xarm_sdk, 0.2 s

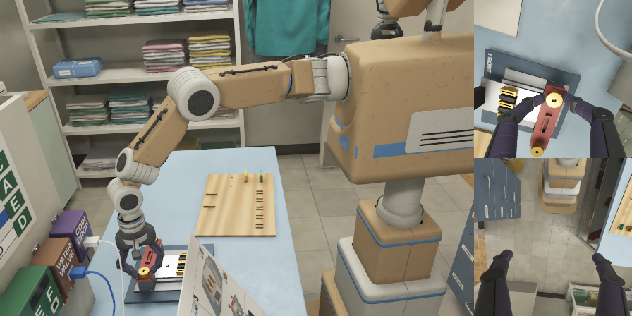R 343 -50 393, 0 0 -100, 0 100 0, 126, tips 0 -74 146, 0 74 147. L -125 729 78, 0 -1 -100, -23 97 -1, 27, tips 0 23 146, 0 -20 146. Base. Camera -816 527 780, 86 -6 -50, -10 -99 -5
right.set_servo_cartesian([342.9, -50.2, 393.1, -179.9, -0.1, -180.0])
right.set_gripper_position(850)
right.move_thumb(0.0, -74.4, 146.1)
right.move_index(0.0, 73.6, 146.7)
left.set_servo_cartesian([-124.5, 728.6, 77.5, -179.6, -0.1, -167.0])
left.set_gripper_position(180)
left.move_thumb(0.0, 23.0, 145.8)
left.move_index(0.0, -20.3, 145.9)
base.move(0.0, 0.0, 0.0)

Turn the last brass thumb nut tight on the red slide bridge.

right.set_servo_cartesian([343.1, -50.4, 393.1, -179.9, -0.1, -180.0])
left.set_servo_cartesian([-124.9, 729.8, 77.7, -180.0, -0.2, -146.5])
left.set_gripper_position(240)
left.move_thumb(0.0, 28.0, 145.9)
left.move_index(0.0, -24.8, 146.1)
